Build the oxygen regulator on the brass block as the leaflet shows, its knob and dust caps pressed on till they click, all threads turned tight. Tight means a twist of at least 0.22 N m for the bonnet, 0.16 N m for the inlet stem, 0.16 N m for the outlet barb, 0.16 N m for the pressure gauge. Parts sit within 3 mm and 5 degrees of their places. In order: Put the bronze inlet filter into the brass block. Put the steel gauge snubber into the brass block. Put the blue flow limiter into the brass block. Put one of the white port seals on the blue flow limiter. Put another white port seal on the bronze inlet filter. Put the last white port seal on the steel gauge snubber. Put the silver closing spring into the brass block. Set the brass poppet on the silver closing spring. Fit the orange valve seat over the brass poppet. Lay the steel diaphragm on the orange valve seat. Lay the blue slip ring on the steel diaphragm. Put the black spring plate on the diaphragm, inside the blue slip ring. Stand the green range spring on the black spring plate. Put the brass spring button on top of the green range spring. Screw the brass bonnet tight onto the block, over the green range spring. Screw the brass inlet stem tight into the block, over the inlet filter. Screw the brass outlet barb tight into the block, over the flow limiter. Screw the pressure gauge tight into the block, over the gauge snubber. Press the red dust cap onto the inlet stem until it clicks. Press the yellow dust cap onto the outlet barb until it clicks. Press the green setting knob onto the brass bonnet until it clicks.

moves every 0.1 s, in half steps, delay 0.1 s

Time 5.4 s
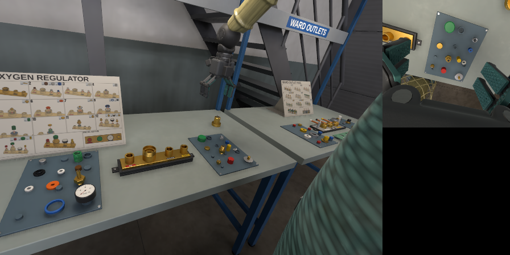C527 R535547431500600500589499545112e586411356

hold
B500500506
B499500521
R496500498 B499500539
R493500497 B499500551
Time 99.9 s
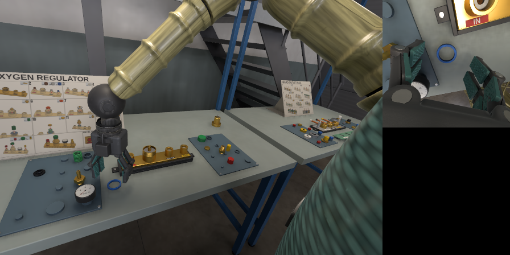C527 R453599355501600500600499492080e533457384

hold
hold
hold
R501510497500500500477
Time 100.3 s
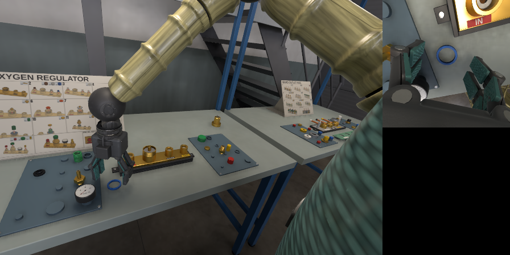C527 R453600355500600500600500492080e533458384

R502520499
R500528500
R500528500e491518504
R500522500
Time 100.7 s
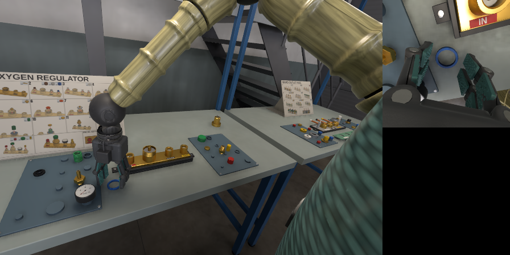C527 R453604355500600500600500492057e531459384

R500514500
R500506500
R502508499500500500481
hold
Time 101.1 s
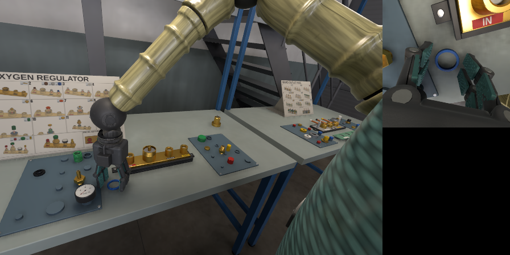C527 R453606355500600500600500492057e530461384

hold
hold
R504510499501500497497
hold
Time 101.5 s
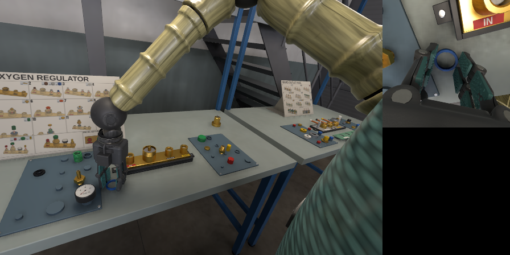C527 R453606355499600500600501492039e530461384

hold
R504504499501500497509
R504498499501500497517
R504490499
R500482500501502497508
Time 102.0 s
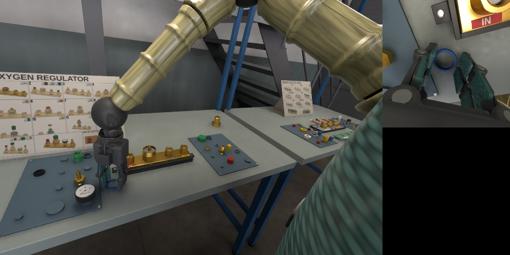C527 R453606355499600500600501492050e531461384

R499484498501520497500e499486491
R499492498500544500504e491482479
R497496499500566500500e486474464
R496494498499578498503
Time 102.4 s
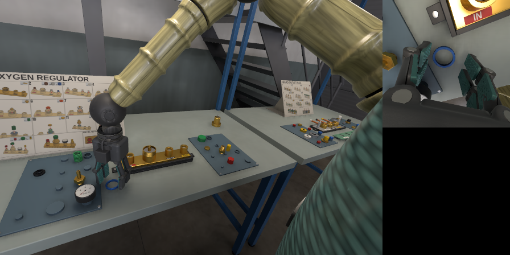C527 R453603355500600500597500476062e530458382

R498494497499576498500e481470453
R497494499500568500500e484474458
R500496500500552500500
R499496498500536500500
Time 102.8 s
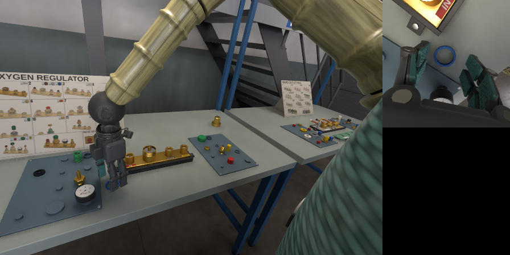C527 R452602354500600500570500429065e527452372

R500498500500518500500
hold
hold
hold
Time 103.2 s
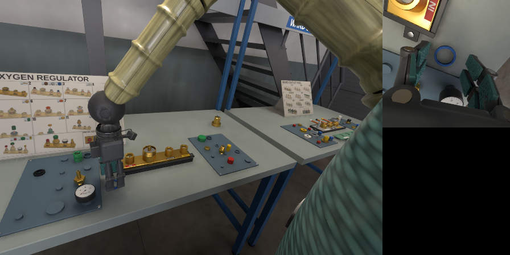C527 R452602354500600500557500418065e525449369

R498512501502500499492e493512504
R497522502e489518505
R497524502e488518503
R498520501e490512499
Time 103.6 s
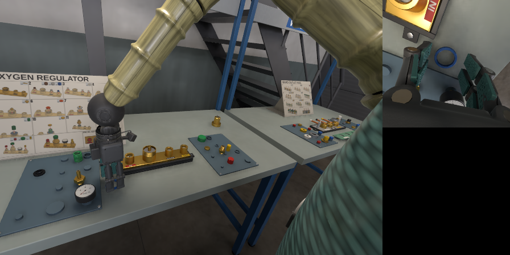C527 R452604355500600501557500418057e524452369

R500512500e493508500
R502506499500500500480e497504499
Re499500498
hold
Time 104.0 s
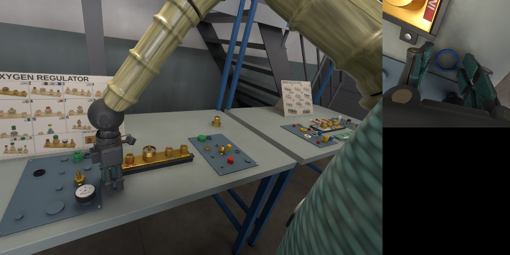C527 R452607355500600500557500418045e523454370

hold
hold
R500500500500500500495
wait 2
R500492500
R500480500
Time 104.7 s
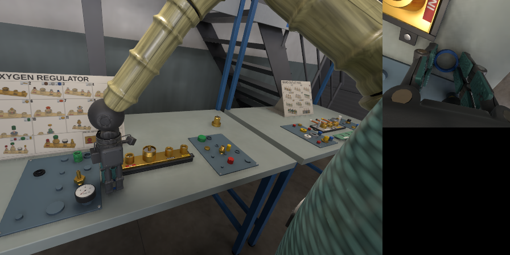C527 R452607355500600500557500418041e523453369

R500472500
R500470500
R499476498
R499482498
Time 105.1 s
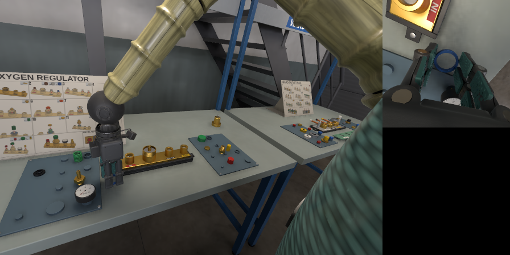C527 R452601355500600500557500418041e525450369

hold
R500496500
hold
hold
R500482500500498500500
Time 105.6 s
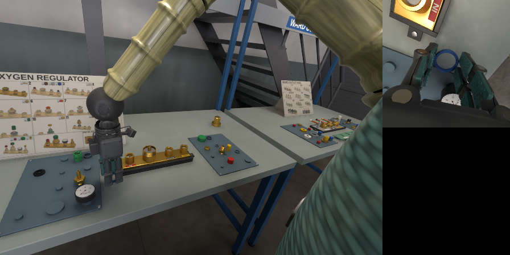C527 R452600355500600500557500418041e526449369

R503464505500494500500e526484514
R518448524500478500500e551480538
R535446546500458500500e571482561
R550450568498436501500e591492584
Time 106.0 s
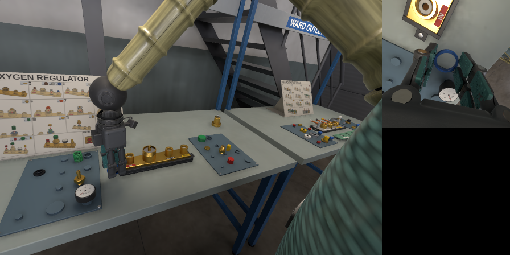C527 R454591358500600501566501425041e532446372

R558460581500424500500e603508595
R560472583500422500500e601520591
R556482578500426500500e593524580
R549490566502436499500e576524565
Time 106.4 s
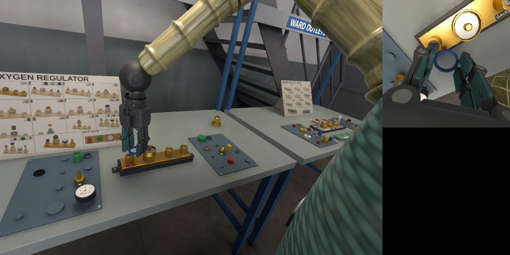C527 R467584375499600500596501471041e553446391

R539496551502450499500e560522547
R525502534502466499500
R513508520502478499500
R506508508
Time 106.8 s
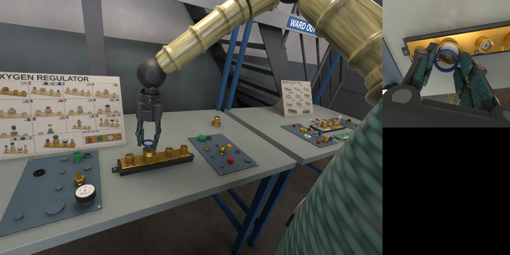C527 R474583385500600500600500504041e566451401

R501508502500498500500
R500504500
hold
hold
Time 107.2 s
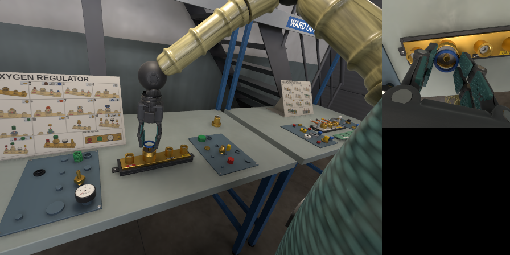C527 R475585386500600500600500506041e567452402

hold
R500510500
R502520499
R500520500
R500514500
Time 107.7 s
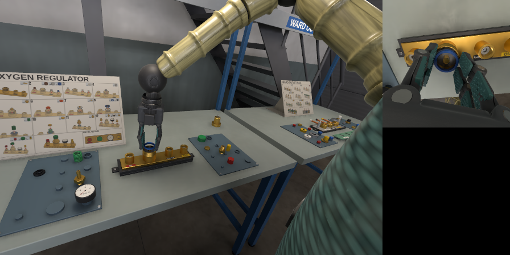C527 R475587386500600500600500506041e566452402

R500510500e499510506
R501506497
hold
hold
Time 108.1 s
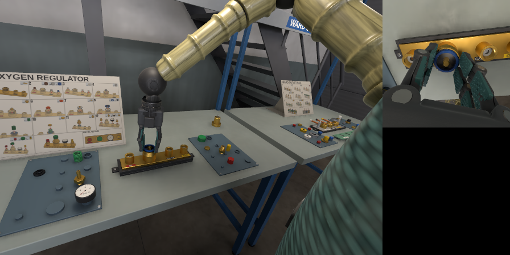C527 R475589386500600500600500506041e565454403

R500500500500500500517
hold
hold
hold
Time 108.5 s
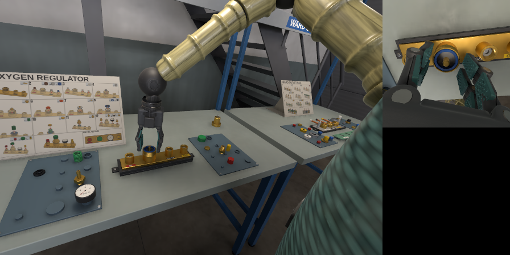C527 R475589386500600500600500506058e565454403

R499496498
R499482498
R493470497
R465472487
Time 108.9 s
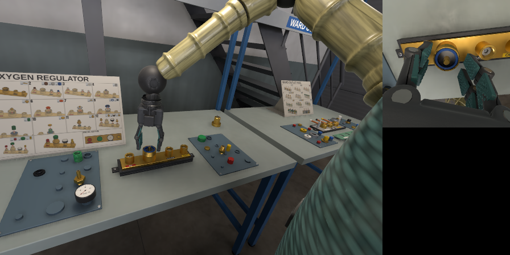C527 R475588386500600500600500506058e566453403

R430480474500500500503e451510484
R403490466e428522478
R394496462500500500510e416528471
R393500461500500500500e413530466
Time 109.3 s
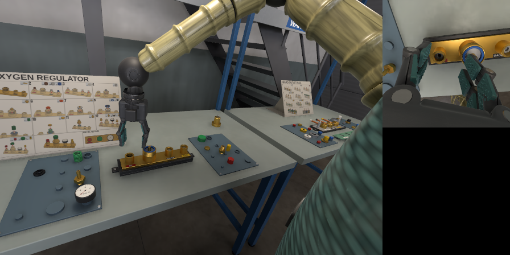C527 R462583381500600500600500506061e557454399

R393500461500500500509e415536465
R391502462e417538461
R391506462501500502503e418542459
R391508462e420542455
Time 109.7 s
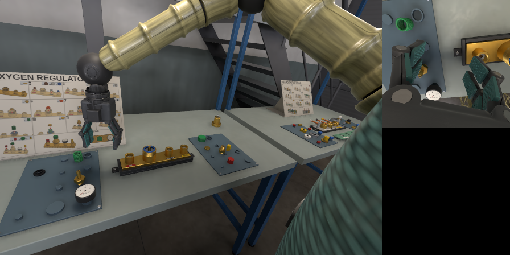C527 R435583372501600500600499506080e538462392

R394510462e420548452
R394512462e421554449
R394516462e421560446
R400522465
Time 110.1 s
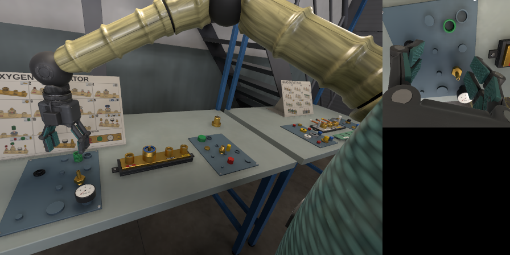C527 R412585364501600500600499506080e521473382

R411528470
R431534476
R451536484
R475534495e482538488
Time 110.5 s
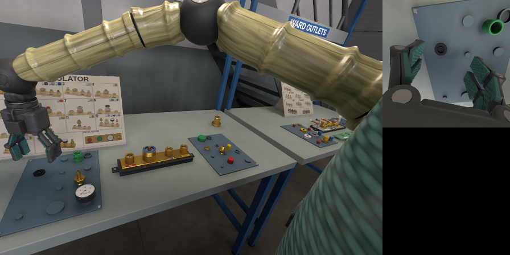C527 R395592358501600500600499506080e506486370

R493528500
R501518502
R501510502
hold
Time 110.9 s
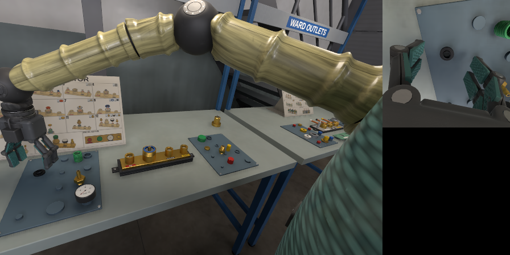C527 R393597358500600500600500506080e503492368

hold
hold
R502500499
hold
R500506500500500500460
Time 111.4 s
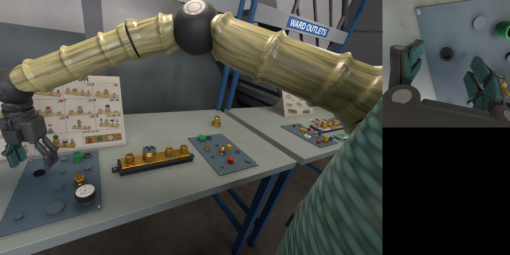C527 R393597358500600500600500506080e503492368

R500514500500500500460
R500522500500500500460
R500526500500500500471
R500524500
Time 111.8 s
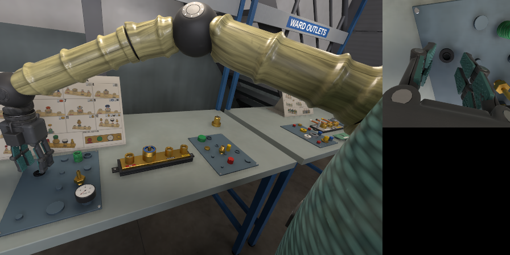C527 R393600358500600500600500506039e502494368

R500518500
R501510502
R501504502
R500502500500500500479
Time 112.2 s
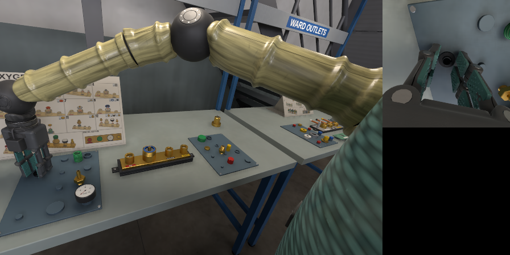C527 R393604358500600500600500506031e502496368

hold
hold
R500500500500500500495
hold
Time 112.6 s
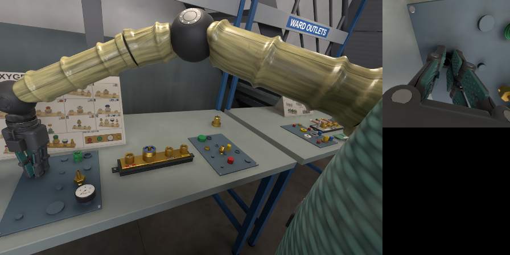C527 R393604358500600500600500506014e502497368

R500500500500500500495
hold
hold
R503484501
R507466503
